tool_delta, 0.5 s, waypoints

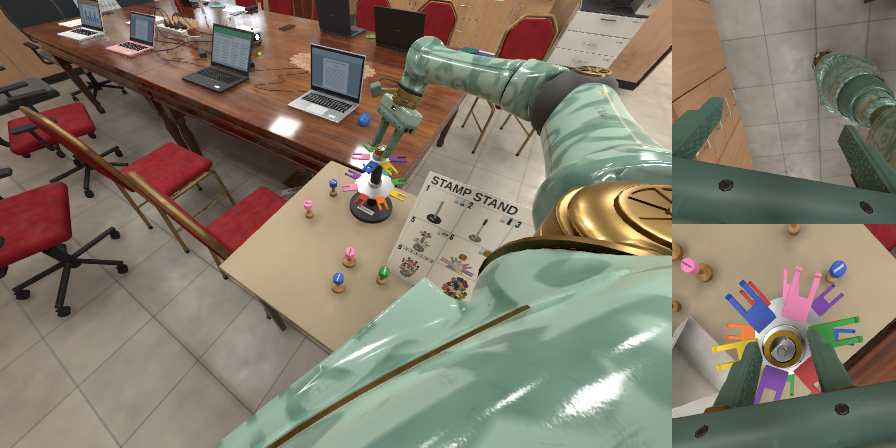R 126 397 566, -32 94 -13, -41 -1 91, 44. L -476 110 -276, 0 100 0, 80 0 60, 110. Base. Head -37 53. Camera 1423, 0 80 61, 100 0 0

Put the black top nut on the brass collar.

R498498473500500500500 L500500500 B500500500
